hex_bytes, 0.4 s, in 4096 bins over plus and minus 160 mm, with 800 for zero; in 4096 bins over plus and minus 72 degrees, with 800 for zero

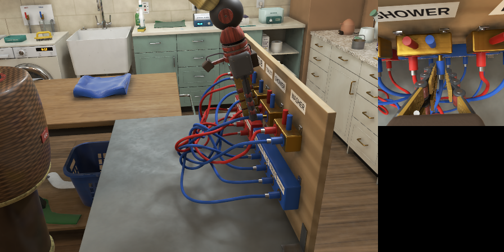R 159 393 884, 26 96 1, 6 0 -100, 16. Base. Camera 664, -2 44 90, 100 4 0

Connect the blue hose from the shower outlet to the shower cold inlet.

8A67E782B76C8207D9FF4800800800
